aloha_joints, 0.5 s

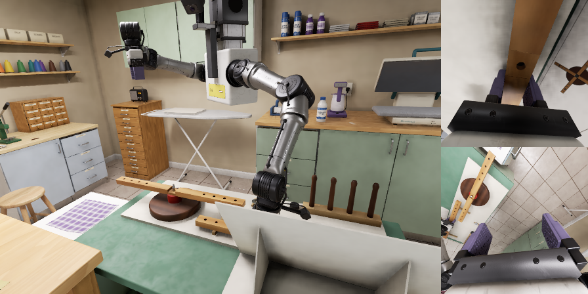R joints 103 -1 -77 72 -81 106 -104, 508 99 497, 0 0 -100, 0 -100 0, 94. L joints 36 82 -82 63 108 -47 -77, 296 736 33, 0 0 -100, 77 64 0, 34. Torso joints 669. Base. Camera 657 1183 520, -41 -85 -33, -89 45 -4
[0.622, 1.435, -1.425, 1.107, 1.877, -0.815, -1.336, 0.36, 1.798, -0.021, -1.346, 1.258, -1.415, 1.845, -1.815, 1.00, 0.669, 0.000, 0.000, 0.000]

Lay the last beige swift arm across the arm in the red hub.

[0.683, 1.500, -1.385, 1.230, 1.785, -0.895, -1.141, 0.19, 1.798, -0.021, -1.346, 1.257, -1.415, 1.846, -1.816, 1.00, 0.669, 0.000, 0.000, 0.000]
